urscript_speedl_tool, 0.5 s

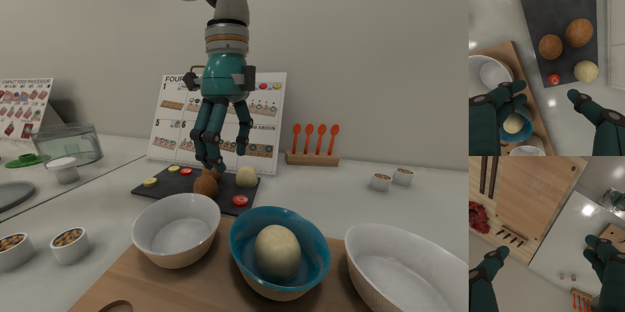R 528 -125 -72, 22 97 15, -94 25 -22, 112, tips 0 -65 145, 12 64 147, -12 63 147. L -9 105 267, 0 100 -1, 55 1 83, 60, tips 0 39 145, 12 -38 146, -12 -38 146. Base. Head 16 22. Camera 222, 0 37 93, 100 0 0

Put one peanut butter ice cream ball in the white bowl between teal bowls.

speedl(in_tool([0.000, 0.000, 0.000, 0.00, 0.00, 0.00]), a=5) # right
rq_move(27) # right
set_thumb([0.000, 0.000, 0.000]) # right
set_index([0.000, 0.000, 0.000]) # right
set_middle([0.000, 0.000, 0.000]) # right
speedl(in_tool([0.086, 0.054, -0.001, -0.01, -0.01, 0.68]), a=5) # left
rq_move(134) # left
set_thumb([0.000, 0.000, 0.000]) # left
set_index([0.000, 0.000, 0.000]) # left
set_middle([0.000, 0.000, 0.000]) # left
set_base([0.000, 0.000, 0.000])
set_head([0.00, 0.00])
